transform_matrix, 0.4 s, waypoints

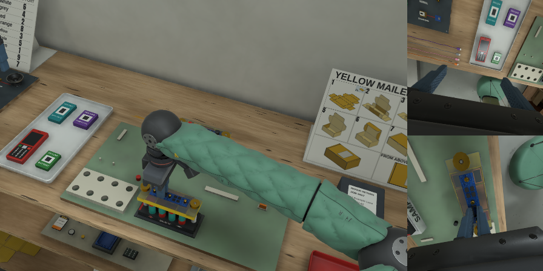R 679 -42 914, 0 0 -100, -100 2 0, 9. L 748 477 1112, 0 0 -100, 0 -100 0, 110. Camera 122 -286 1689, 70 19 -69, 33 -94 7
right matrix: -0.019 -1.000 0.003 0.679 -1.000 0.019 -0.002 -0.042 0.002 -0.003 -1.000 0.914; gripper: 0.009
left matrix: 1.000 0.001 -0.002 0.748 0.001 -1.000 -0.001 0.477 -0.002 0.001 -1.000 1.112; gripper: 0.110

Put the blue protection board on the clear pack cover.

right matrix: -0.019 -1.000 0.003 0.680 -1.000 0.019 -0.004 -0.042 0.004 -0.003 -1.000 0.912; gripper: 0.024
left matrix: 1.000 0.001 -0.002 0.748 0.001 -1.000 -0.002 0.477 -0.002 0.002 -1.000 1.112
